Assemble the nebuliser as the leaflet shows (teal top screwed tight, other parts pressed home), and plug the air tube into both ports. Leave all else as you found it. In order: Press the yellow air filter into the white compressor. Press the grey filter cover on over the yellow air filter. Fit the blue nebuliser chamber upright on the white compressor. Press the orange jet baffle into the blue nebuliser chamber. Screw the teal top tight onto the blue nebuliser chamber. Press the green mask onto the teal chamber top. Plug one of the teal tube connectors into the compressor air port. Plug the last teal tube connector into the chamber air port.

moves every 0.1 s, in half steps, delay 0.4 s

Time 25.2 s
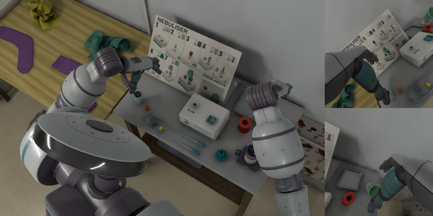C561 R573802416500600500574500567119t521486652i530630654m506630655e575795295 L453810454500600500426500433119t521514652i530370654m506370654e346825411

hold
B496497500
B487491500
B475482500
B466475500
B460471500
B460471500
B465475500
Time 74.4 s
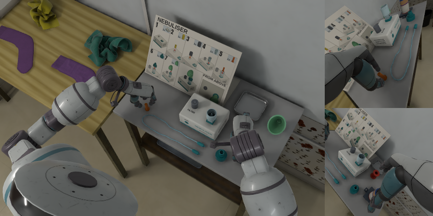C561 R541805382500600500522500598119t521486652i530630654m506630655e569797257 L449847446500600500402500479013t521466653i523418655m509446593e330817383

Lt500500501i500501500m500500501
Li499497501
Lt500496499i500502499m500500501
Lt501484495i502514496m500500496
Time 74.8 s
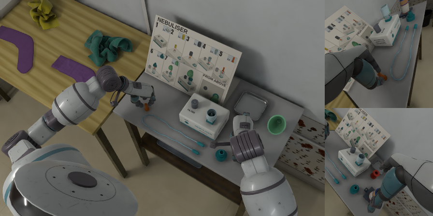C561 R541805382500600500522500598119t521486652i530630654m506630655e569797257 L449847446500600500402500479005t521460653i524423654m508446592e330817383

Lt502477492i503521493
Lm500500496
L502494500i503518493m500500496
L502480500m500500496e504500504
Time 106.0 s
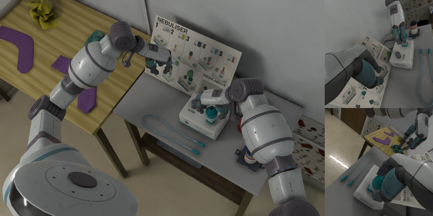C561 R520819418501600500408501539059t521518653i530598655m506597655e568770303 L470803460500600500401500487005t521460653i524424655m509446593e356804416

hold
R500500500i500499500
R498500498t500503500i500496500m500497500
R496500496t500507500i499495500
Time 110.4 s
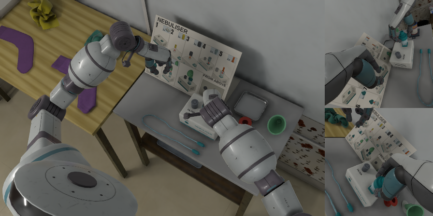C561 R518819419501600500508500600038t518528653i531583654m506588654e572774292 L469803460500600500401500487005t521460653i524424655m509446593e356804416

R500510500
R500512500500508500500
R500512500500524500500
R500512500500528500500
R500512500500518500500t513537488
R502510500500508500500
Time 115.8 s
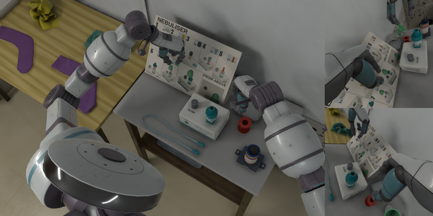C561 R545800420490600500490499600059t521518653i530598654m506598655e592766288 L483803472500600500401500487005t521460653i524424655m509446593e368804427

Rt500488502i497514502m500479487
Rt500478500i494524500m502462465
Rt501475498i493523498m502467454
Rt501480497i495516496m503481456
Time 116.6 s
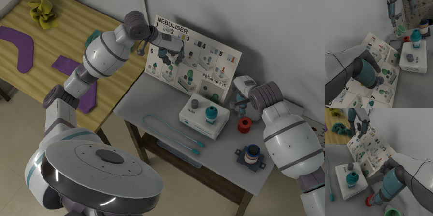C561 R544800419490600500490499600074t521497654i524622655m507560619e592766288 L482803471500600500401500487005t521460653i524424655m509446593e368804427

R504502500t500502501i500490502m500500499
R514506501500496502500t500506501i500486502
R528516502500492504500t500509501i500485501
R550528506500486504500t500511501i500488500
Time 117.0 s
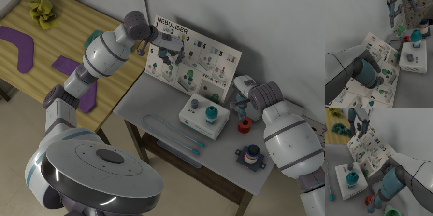C561 R544800419490600500490499600085t522486652i522629652m509554594e592766288 L482803472500600500401500487005t521460653i524424655m509446593e368804427

R568540507500480506500t500511501i500489500
R586548509497474508500i500490500
R594554509497472510500t500504498i500490500
R597554512497472510500t500506499i500490500
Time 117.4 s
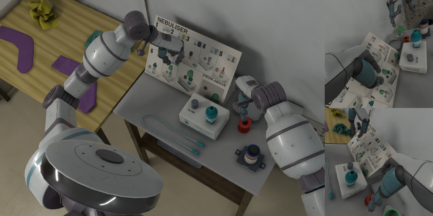C561 R547801420489599500487499599074t522491653i522615654m509554593e592767287 L482803472500600500401500487005t521460653i524424655m509446593e368804427

R597558512497472510500t500509500i500495501
R595554511497470508500t500510500i500495500
R593554511496470506500t500511500
R589552513496474506500t500511500
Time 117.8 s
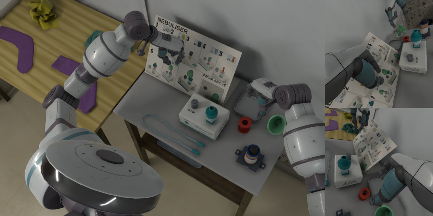C561 R563810421484599496470499595055t522502654i522602654m509554593e591771288 L482803471500600500401500487005t521460653i524424655m509446593e368804427

R581550510496476506500t500505500i500493500
R560548505496480504500t500499500i499500500e470484578
R536544503496486500500t500501500e474486556
R514538499t500502500i500501500
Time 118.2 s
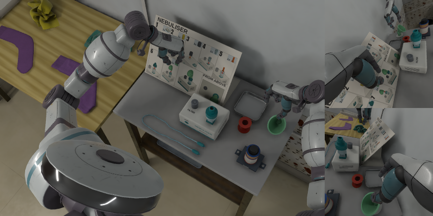C561 R583822423479597490451498587040t522514653i522594654m509554593e586775299 L482803471500600500401500487005t521460653i524424655m509446593e368804427

R500528496t501515498i502487498m500500498
R496516496t500501500i500501500m500500501
Rt499500500m500500501
R500500500t499496501i499507501
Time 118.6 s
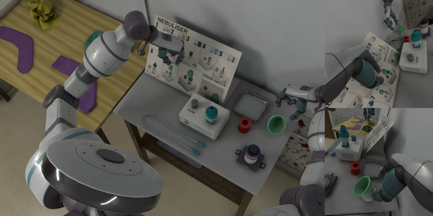C561 R596832424476596485439497579035t522518653i522593654m509554593e580773315 L482803472500600500401500487005t521460653i524424655m509446593e368804427

hold
R500504500
R498514498
R494526496
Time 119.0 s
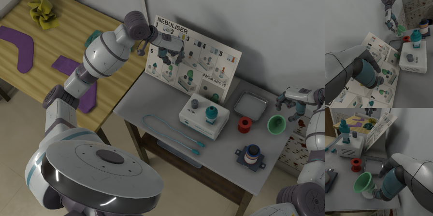C561 R596836424477596484439499579029t522524653i522591654m509554593e579774316 L482803471500600500401500487005t521460653i524424655m509446593e368804427

R492538493
R490544493
R489550491
R489548491
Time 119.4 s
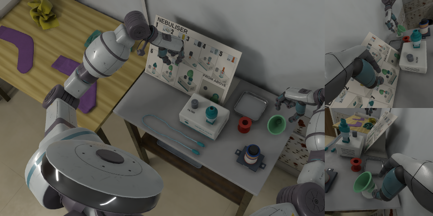C561 R596837424477596484439499579031t521523653i522593655m509554593e579775315 L482803472500600500401500487005t521460653i524424655m509446593e368804427

R490540493
R492532495
R496520498
hold
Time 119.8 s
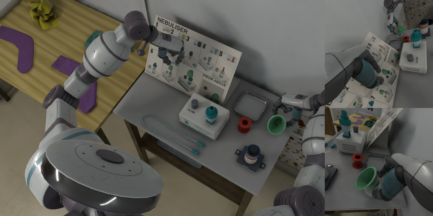C561 R594846422477596484439499579031t521523653i522593655m509554593e577780314 L482803472500600500401500487005t521460653i524424655m509446593e368804427

hold
hold
R500500498t500506500i500497500
Rt500507500i500495500
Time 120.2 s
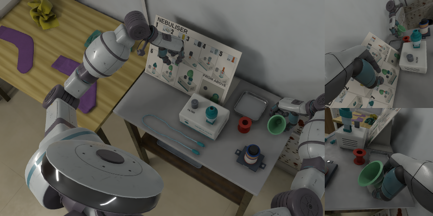C561 R592853421477596484439499579031t521523653i522593655m509554593e576783314 L482803471500600500401500487005t521460653i524424655m509446593e368804427

Rt500507500i500495500
Rt500501500i500499500
Rt500507499i501492499m500500498
R500500500t500508498m500500497
R500488500t500507499i501493499m500500497e506490496
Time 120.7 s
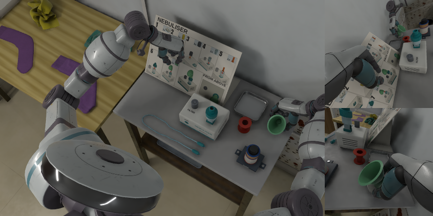C561 R593853421477596484439499579026t521526654i522592655m509554593e576783313 L482803471500600500401500487005t521460653i524424655m509446593e368804427

R498474500t501508498i501492498m500500497e513486491
R486452501t501507499i501494499e518484479
R470440500t500505499i500495499m500500498e520488469
R462446499t499497501i499503501m500500504e518492469
R474474498t499498501i499502501e509498483
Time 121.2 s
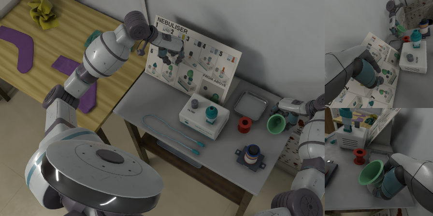C561 R592852421477596484439499579021t521530653i522587654m509554590e576783313 L482803472500600500401500487005t521460653i524424655m509446593e368804427

R490496499t501513497i502488497m500500501
Rt503528491i505472491m500500496
R500502500500500500500t500498501i500503501m500500501
Rt499491504i498511505
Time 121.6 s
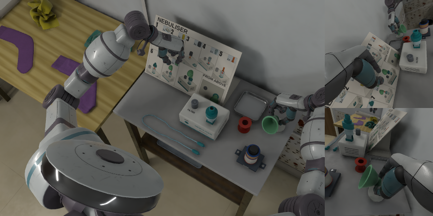C561 R587841421478596484439499579013t522535652i523583654m509554589e580780308 L482803471500600500401500487005t521460653i524424655m509446593e368804427

Rt499491504i498509504
Rt499501501
Rt499505500i500495500
Rt500505500
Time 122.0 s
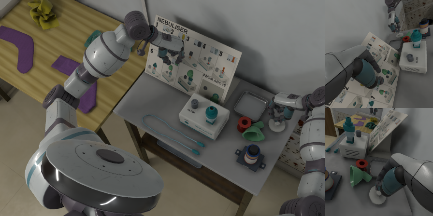C561 R586841421478596484439499579000t523549649i526569650m509554589e581780307 L482803472500600500401500487005t521460653i524424655m509446593e368804427

Rt500505500i500496500
Rt500504500i500495500
Rt500504500i501495500
Rt500504500i501495500
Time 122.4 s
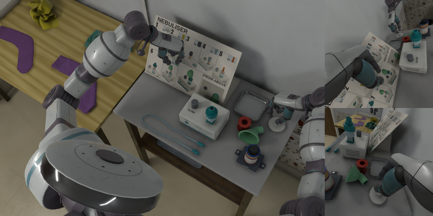C561 R586841420478596484439499579004t521542653i524578655m509554592e581780307 L482803471500600500401500487005t521460653i524424655m509446593e368804427

Rt500504500i501495500
Rt500503500i500495500
Rt501505498i501494498
Rt502520493i503480492m500500497
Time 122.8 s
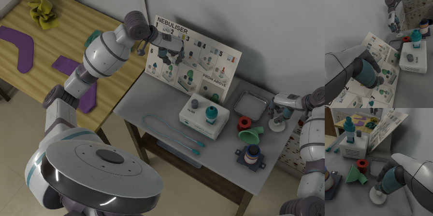C561 R586841420478596484439499579000t521547653i524572655m509554592e581780307 L482803471500600500401500487005t521460653i524424655m509446593e368804427

Rt503525490i505476489m500499496
Rt502519493i503481493
R498500498502504500500t501509496i502490496m500500499
R494498496504510498500t501490499i500508499m500501502
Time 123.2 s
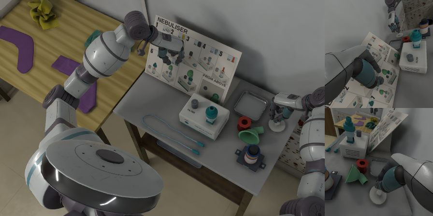C561 R586841421478596484439499579000t522550653i525567655m509554592e581780307 L482803472500600500401500487005t521460653i524424655m509446593e368804427

R487498489508518499500t500476500i497524501m500501504
R481496487514524499500t500475501i498523501
R475498482516530497500t499483501i498515501
R471498480518534495500t500494500
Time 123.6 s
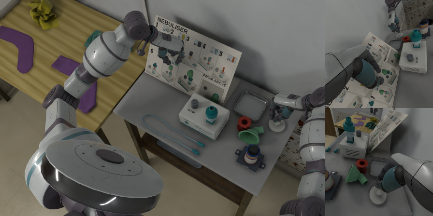C561 R586841421478596485439499580000t521552653i525566655m509553589e581780306 L482803472500600500401500487005t521460653i524424655m509446593e368804427

R469498480518536495500t500499500
R467498479520536496500i499500500e509514404
R467498481519534493500t500501500e507508412
R469500482519534493500
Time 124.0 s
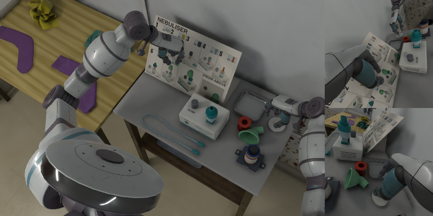C561 R582840419478597496453493588023t521528653i523589655m509554593e584785291 L482803471500600500401500487005t521460653i524424655m509446593e368804427

R473510486514528495500 L500502500
R481518488510518495500
R488526495506510496500
R496532498
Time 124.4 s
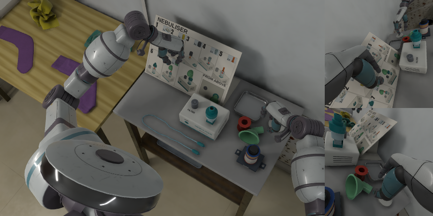C561 R576840415484598513476483596025t521527653i522589655m509554593e587788271 L482803472500600500401500487005t521460653i524424655m509446593e368804427

R498522500
hold
hold
R500500500
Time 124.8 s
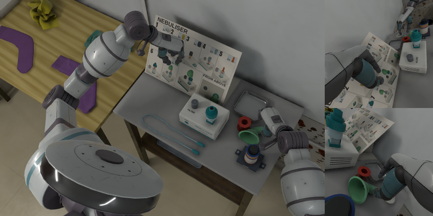C561 R573843413490597523490476597024t521527653i522589655m509554593e585791263 L482803471500600500401500487005t521460653i524424655m509446593e368804427

R502502500
R502512500
R500524502
R500532502e498506504
R500530500
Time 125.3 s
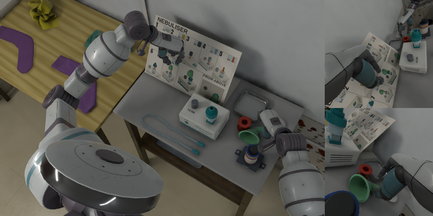C561 R572846413490597523491476597024t521527653i522589655m509554593e585793263 L482803471500600500401500487005t521460653i524424655m509446593e368804427

R500526500
R500524500500498500500t500501500i500499499
R500526498
Ri500499500
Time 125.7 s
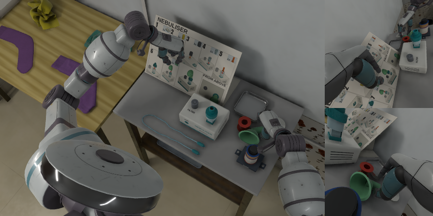C561 R572850414490597523490476597024t521527653i522589655m509554593e584794263 L482803471500600500401500487005t521460653i524424655m509446593e368804427

hold
Ri500497500
R498522500
R498514498i500497500
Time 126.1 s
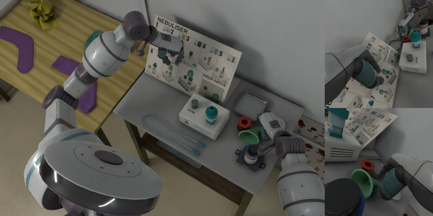C561 R573852414490596525490474596024t521528653i522590654m509554593e584795263 L482803471500600500401500487005t521460653i524424655m509446593e368804427

R498504498i500496500
R498502496492502499500
R498502496i501494500
R500504494492502499500
R500502494494504500500i500499500
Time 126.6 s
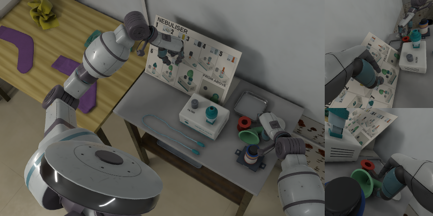C561 R573852414490596526490473596024t521528653i522590655m509554593e584795262 L482803471500600500401500487005t521460653i524424655m509446593e368804427

R500502494496504500500i499503500
R500508494
R502508494498500500500
R501506492i500501500
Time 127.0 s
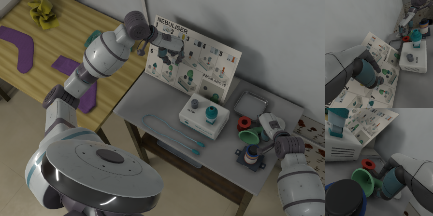C561 R572852413490597522491477597021t521528653i523585655m509554593e584795263 L482803472500600500401500487005t521460653i524424655m509446593e368804427

R500506498
R500510504
Rt500499501
hold
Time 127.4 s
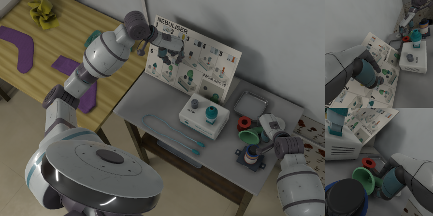C561 R573853411491597520493479597023t521528653i522588655m509554593e584795262 L482803472500600500401500487005t521460653i524424655m509446593e368804427

hold
R498510502
hold
hold
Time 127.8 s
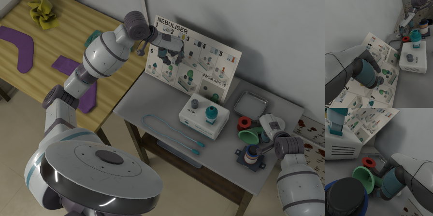C561 R573853411491598520493479598023t522528653i522589655m509554593e584795262 L482803471500600500401500487005t521460653i524424655m509446593e368804427

R500504502
R502500500500500500500t500503500i500498500
Rt500506500i500495500
hold
Rt500505500i500498500
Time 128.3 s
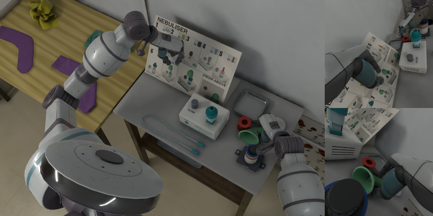C561 R573853411491598519493480598023t521528653i522589655m509554593e584794263 L482803471500600500401500487005t521460653i524424655m509446593e368804427

Rt500505500i500501500
hold
Rt500505500
Rt500505500
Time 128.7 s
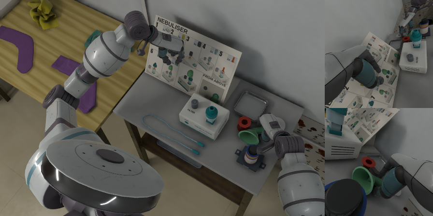C561 R573853411491598519493480598017t522533654i522586655m509554593e584794263 L482803472500600500401500487005t521460653i524424655m509446593e368804427

Rt500505500
Rt500505500
Rt500502499i501496499
Rt500502499i501493499m500500497
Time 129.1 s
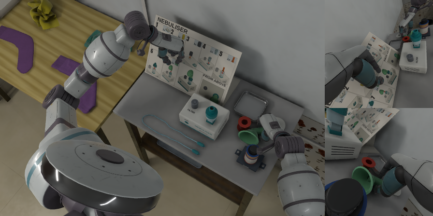C561 R573853411491598519493480598012t522538654i522586655m509554593e584794263 L482803472500600500401500487005t521460653i524424655m509446593e368804427

Rt500503499i501492499m500499496
R502500494i500494499m500500496
R505500490498500500500t500505498i500496499m500500496
R505502492492500499500m500500496
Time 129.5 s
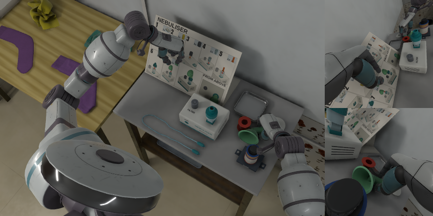C561 R573853411491598519493480598009t522542654i523587655m509554593e584794263 L482803472500600500401500487005t521460653i524424655m509446593e368804427

R502502500486500499500
R500504504480500498500
R500506504478500498500
R500508504482500499500
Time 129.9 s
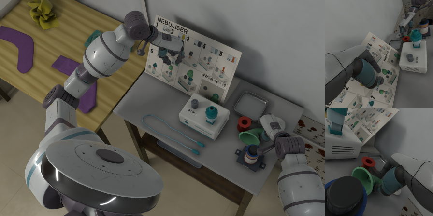C561 R573853410491598519493480598009t521540654i523584655m509554588e584794262 L482803472500600500401500487005t521460653i524424655m509446593e368804427

R502512502490500497500
R500518498
R500522496498500500500
hold
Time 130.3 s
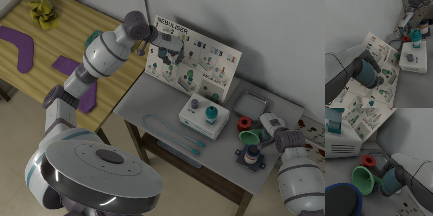C561 R574853410492599507493492599008t521542653i522586655m509554585e585792267 L482803472500600500401500487005t521460653i524424655m509446593e368804427

R500516498t501502500i501493499m500501499
hold
hold
R500506498t500505499i501490499
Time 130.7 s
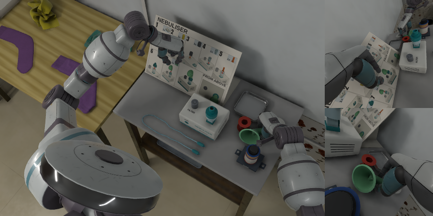C561 R574854410493600503493496600007t521543652i522587655m509554585e585791270 L482803471500600500401500487005t521460653i524424655m509446593e368804427

R500500500500500500500t501516495i503479495m500500501
Rt503528489i505467489m500500499
R502500500t504535485i506463486m500500497
R504490496
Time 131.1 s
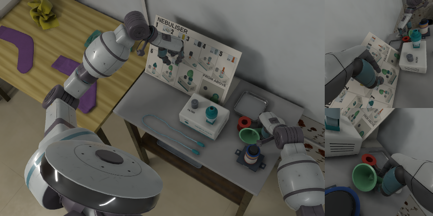C561 R574855411493600503493496600008t522543653i522587655m509555584e585791270 L482803471500600500401500487005t521460653i524424655m509446593e368804427

R508474495500500502500m500500497e508482495
R511454493502504504500t505535485m500501497e513476489
R511440493503508508500
R500440494505514516500
